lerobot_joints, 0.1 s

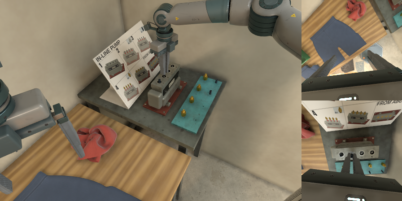R joints 101 8 -114 52 -67 80 -157, 771 -70 179, 0 0 -100, 29 -96 0, 10. L joints -2 122 17 118 125 -87 33, 411 437 394, 0 0 -100, 0 -100 0, 128. Torso joints 742. Base. Camera 150 325 752, 62 -31 -72, -50 -87 -5
{"right_j1.pos": 101.2, "right_j2.pos": 7.6, "right_j3.pos": -113.7, "right_j4.pos": 52.4, "right_j5.pos": -67.2, "right_j6.pos": 79.5, "right_j7.pos": -156.6, "right_grip.pos": 8, "left_j1.pos": -1.7, "left_j2.pos": 122.4, "left_j3.pos": 17.5, "left_j4.pos": 118.3, "left_j5.pos": 125.3, "left_j6.pos": -86.8, "left_j7.pos": 32.9, "left_grip.pos": 100, "t1.pos": 742.3, "forward.pos": 0.0, "left.pos": 0.0, "turn_left.pos": 0.0}

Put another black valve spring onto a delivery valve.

{"right_j1.pos": 100.9, "right_j2.pos": 7.6, "right_j3.pos": -113.8, "right_j4.pos": 52.4, "right_j5.pos": -67.4, "right_j6.pos": 79.3, "right_j7.pos": -156.6, "right_grip.pos": 0, "left_j1.pos": -1.7, "left_j2.pos": 122.4, "left_j3.pos": 17.5, "left_j4.pos": 118.3, "left_j5.pos": 125.3, "left_j6.pos": -86.8, "left_j7.pos": 32.9, "left_grip.pos": 100, "t1.pos": 742.3, "forward.pos": 0.1, "left.pos": 0.0, "turn_left.pos": 0.0}
